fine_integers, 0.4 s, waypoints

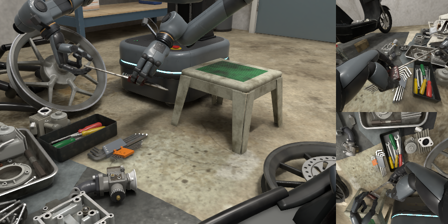R 569 87 269, -58 76 -29, 22 -20 -95, 20, tips 17 29 124, 25 65 125, 6 65 125, -13 40 66. L 474 222 228, 36 -35 -86, -79 -60 -9, 35, tips 17 -21 123, 26 -73 125, 6 -73 124, -14 -43 56. Camera 1140 906 539, -70 -58 -42, -64 77 1
56895,8690,26855,-17715,-6547,4120,1997,1655,2855,12377,2513,6484,12472,560,6519,12505,-1312,4037,6639,47423,22159,22776,25757,-13154,7471,3543,1666,-2129,12343,2592,-7321,12488,560,-7323,12442,-1355,-4261,5605

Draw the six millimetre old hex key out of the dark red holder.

58570,6255,28105,-17823,-6778,4172,1972,1721,2869,12375,2514,6423,12508,560,6515,12500,-1330,4086,6616,47363,22224,22758,25725,-13319,7512,2070,2065,-4976,11487,2394,-5450,11998,560,-6304,12138,-1333,-4190,5673
